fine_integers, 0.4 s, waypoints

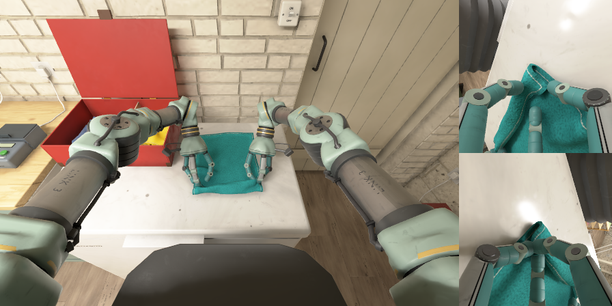R 496 -96 24, -65 16 -74, -30 84 45, 2, tips 0 -9 143, 7 -2 142, -7 7 143. L 489 105 33, -65 -16 -74, 30 84 -45, 37, tips 0 26 147, 23 -13 147, -23 -13 147. Base. Head 0 48. Camera 107 0 601, 66 0 -75, 0 -100 0
49634,-9632,2410,5964,-23799,-4378,152,0,-882,14261,745,-158,14152,-650,738,14299,48946,10450,3290,-5973,-23770,4460,3673,0,2627,14669,2274,-1332,14673,-2288,-1331,14696,0,0,0,5,8386

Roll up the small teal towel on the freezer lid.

49636,-9614,2411,5946,-23731,-4387,1374,0,765,13177,-1563,-869,12484,1614,-936,12333,49817,10489,4810,-6126,-24832,4172,3577,0,2583,14659,2238,-1337,14694,-2282,-1295,14720,-7,-1,-1,6,8384
